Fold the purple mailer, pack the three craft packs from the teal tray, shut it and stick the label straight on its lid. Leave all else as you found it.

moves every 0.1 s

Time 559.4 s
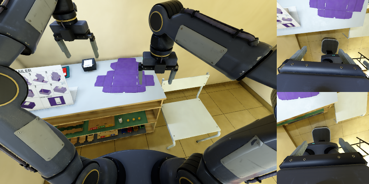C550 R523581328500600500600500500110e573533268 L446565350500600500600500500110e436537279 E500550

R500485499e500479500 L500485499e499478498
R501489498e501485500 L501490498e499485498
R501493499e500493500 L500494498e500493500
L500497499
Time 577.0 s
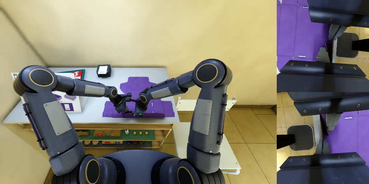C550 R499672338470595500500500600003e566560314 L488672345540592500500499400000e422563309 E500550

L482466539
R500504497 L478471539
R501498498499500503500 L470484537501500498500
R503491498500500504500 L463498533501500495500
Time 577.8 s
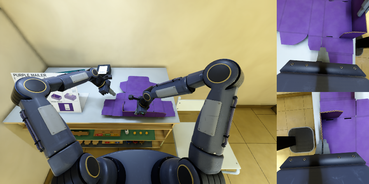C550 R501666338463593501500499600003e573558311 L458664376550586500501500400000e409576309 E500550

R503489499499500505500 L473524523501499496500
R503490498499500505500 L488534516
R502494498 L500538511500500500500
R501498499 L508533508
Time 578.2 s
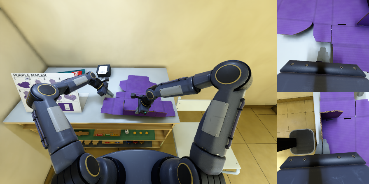C550 R502663338459591500500499600003e578558310 L454678383553585500501500400000e407590314 E500550

L518517504
L524499501
L523482499
L517472499500500501500
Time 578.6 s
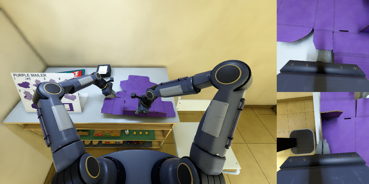C550 R502663338459591500500500600003e578558309 L461676384552585501501500400000e411590317 E500550

L519468499500500503500
R499500499 L524471499500500506500
R498505499500499499500 L530483499500500511500
R497510499500499497500 L531499499500500515500
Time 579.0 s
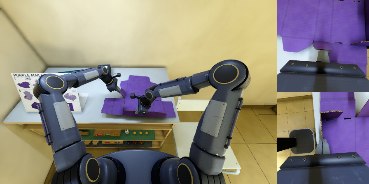C550 R501665338461592501501499600003e577558310 L472667384542591500501500400000e419580318 E500550

R496513499500499496500 L531512499500500516500
R496513498500499495500 L530519499500500516525
R496513498500499495500 L525522499500500517500
R497512498499499496500 L521522499500500517500
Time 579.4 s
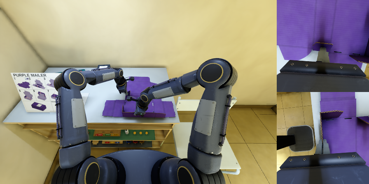C550 R500670338468595501501499600003e568558312 L482674384522598500501500400000e437578324 E500550

R498508498 L517521499500500517500
L513519499500500516531
L508512499500500511500
hold
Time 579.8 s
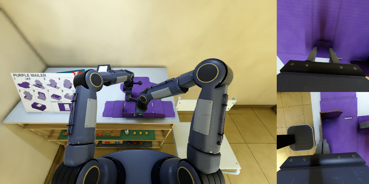C550 R499672338470595500500500600003e566559313 L487681384500600500501500400040e453581327 E500550

hold
L498496499500500500540
L496482499500500500540
R500500499 L494466499501500500536
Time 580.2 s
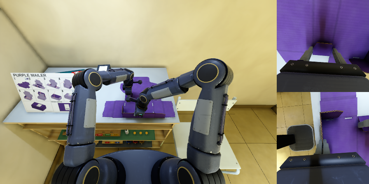C550 R500672337470595500500500600003e566559313 L486677384500600500501500400076e453579327 E500550

L491458499
L487461498e485483490
L478472498e481488491
R500500499500500500500 L471484497e481491493
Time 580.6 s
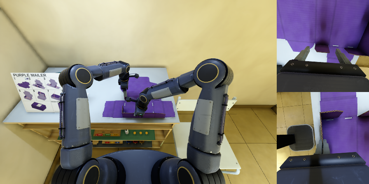C550 R500672338470595500500499600003e566559313 L481663384500600501501501400090e447571322 E500550

L479494497
L493498498
R500500499
hold
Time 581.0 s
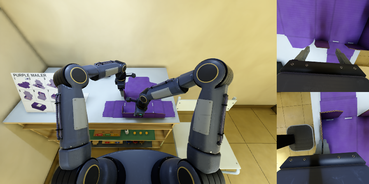C550 R500672338470595501500499600003e566559313 L476662384500600500501500400090e444569320 E500550

hold
hold
hold
R499500498
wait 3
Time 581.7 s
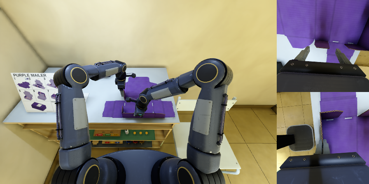C550 R499672337470595501500499600003e565559313 L476662384500600500501500400090e444569320 E500550

R500502499 L501513499
R500505498 L501526500
R500507498 L501533500499501500500
R500509498 L501530499500501499496
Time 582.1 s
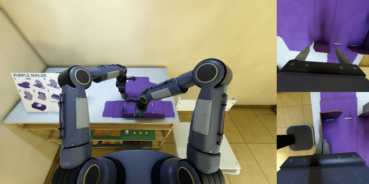C550 R499672338470595501500499600003e565559314 L476671384500600500501500400090e445574324 E500550

R500510498 L500518492
L500503486500500500490
L500491485
L500487485500500500483
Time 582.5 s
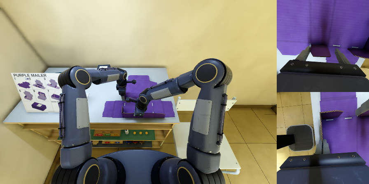C550 R499672338470595501499499600003e565559314 L476674381500600501501501400081e444573323 E500550

L500487482
L500487481498500500492
L500489479
L500491478
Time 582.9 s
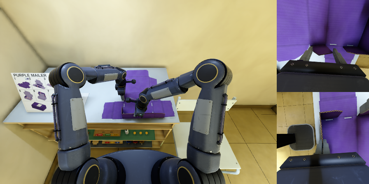C550 R499672337470595499498500600003e566560314 L476668377500600503501503400070e442566318 E500550

L500493476
L501495477496500500495
L500498476
L500500476
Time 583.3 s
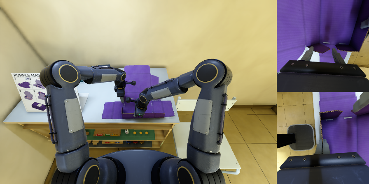C550 R499672337470595499498500600003e566560315 L476665369500600502501502400064e440561315 E500550

L500503477
L500505478498500500495
L499508478
L499510481
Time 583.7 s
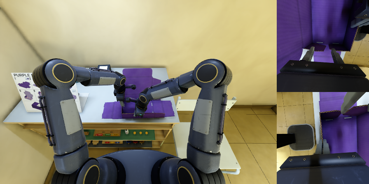C550 R499672338470595499498500600003e566560315 L477666360500600502500501400059e440557312 E500550

L499508488
L500505495
hold
hold
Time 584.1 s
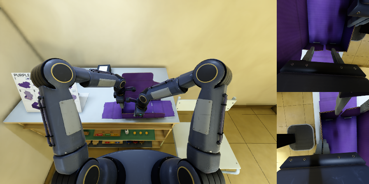C550 R499672338470595500498500600003e566560315 L476667358500600501501501400059e440557311 E500550

L500504494499498500500
R500509501 L500505490499496500500
R500505500500501500500 L500508491
R500501498500500500516 L500511492
